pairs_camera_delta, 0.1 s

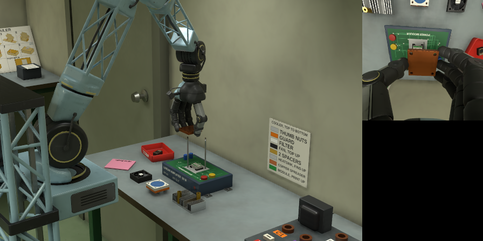R 34 24 2103, 0 95 32, -57 -26 78, 54, tips 0 -40 175, 30 38 178, 0 38 178, -30 38 178. Camera 896, 0 -95 -32

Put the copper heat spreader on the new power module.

position x=+23 y=-6 z=-4 rotation rx=+0.0 ry=+0.3 rz=-0.4 grip=-15 thumb thumb_x=+0 thumb_y=+25 thumb_z=-7 index index_x=+0 index_y=-15 index_z=-3 middle middle_x=+0 middle_y=-15 middle_z=-3 ring ring_x=+0 ring_y=-14 ring_z=-3
